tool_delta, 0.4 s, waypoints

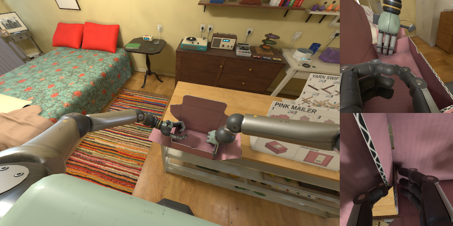R 268 681 372, 13 91 39, -95 0 32, 11, tips 0 -15 145, 23 13 146, 0 13 146, -23 13 146. L 87 640 380, 92 23 -32, -37 27 -89, 0, tips 0 0 145, 23 -11 108, 0 -12 108, -23 -11 108. Base. Head 15 49. Camera 1533, 0 76 65, 100 0 0

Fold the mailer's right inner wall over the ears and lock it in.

R499501496500500500507t500495500i500504500m500504500r500505500 L496503501500502500500t500501500i500500500m500500500r500500500 B500500500
